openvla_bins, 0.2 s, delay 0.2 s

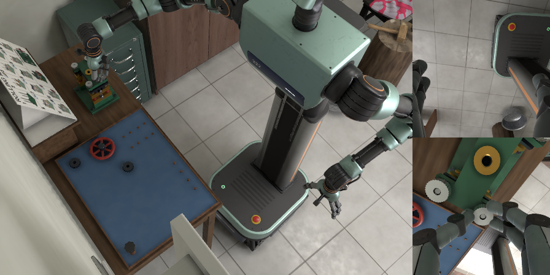R -409 -241 1769, -2 47 88, 29 -84 45, 15, tips 0 -16 145, 12 14 146, -12 16 147. L 431 236 1703, -2 46 89, -68 -66 32, 126, tips 0 75 145, 12 -74 147, -12 -74 147. Base. Camera 2446, 2 -46 -89

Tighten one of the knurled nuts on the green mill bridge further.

129 128 128 128 129 129 1 128 127 128 128 130 129 128 128 127 128 128 128 128 128 128 255 128 128 128 128 128 128 128 128 128 128 128 128
